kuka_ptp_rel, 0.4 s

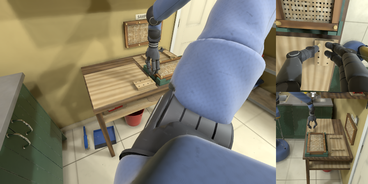R joints 13 133 -49 117 -44 24 -40, 349 -796 105, 0 0 -100, -81 59 0, 18, tips 0 -21 177, 15 19 178, -15 19 178. Torso joints 561. Base. Head -63 42. Camera 90 -83 583, 34 -66 -67, -89 -45 0

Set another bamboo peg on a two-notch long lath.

PTP_REL {A1 -1.86, A2 -2.46, A3 1.84, A4 -0.71, A5 -0.26, A6 -1.74, A7 1.13}
